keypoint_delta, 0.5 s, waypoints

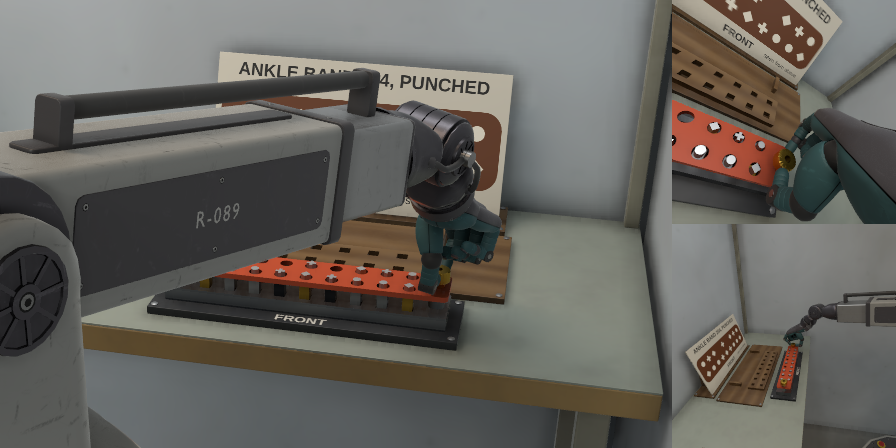R 131 557 1103, -2 100 0, 46 1 89, 4, tips 16 30 104, 18 65 105, 7 32 70, -8 29 64, -17 31 57. Base. Camera 604, 1 41 91, 100 -3 0

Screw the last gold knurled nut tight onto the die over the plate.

R496500499494500521511500481t502510496i502488494m500500500r500500498l501499501 B500500500
